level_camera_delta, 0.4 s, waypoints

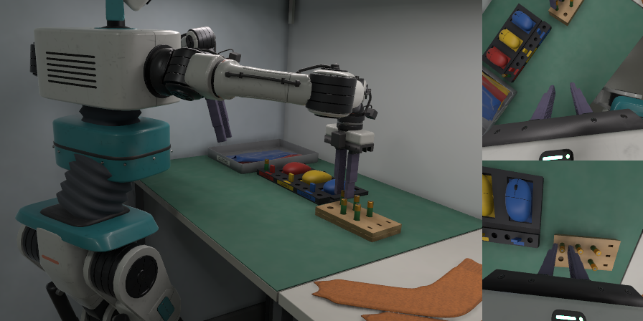R 275 414 1190, 0 100 -1, 51 -1 -86, 26. L -39 298 1289, 25 97 -7, -25 -1 -97, 39. Base. Camera 474, 1 27 96, 100 -2 0

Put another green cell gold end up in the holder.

R500502501500500500497 L500500500 B500500500
